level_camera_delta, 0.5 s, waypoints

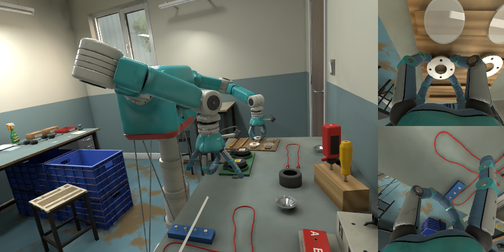R 33 302 646, -2 100 -1, -53 -1 -85, 0, tips 0 -6 110, 86 0 116, 0 5 110, -86 0 116. L 351 423 1309, -1 100 0, 30 0 -95, 50, tips 0 31 123, 32 0 123, 0 -32 123, -32 0 123. Base. Camera 453, -3 23 97, 99 13 0

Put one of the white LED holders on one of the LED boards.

R500500500500500500501t500501499i500500500m500498499r501500500 L392435361500492500486t500495499i494500498m500507498r506500498 B500500500
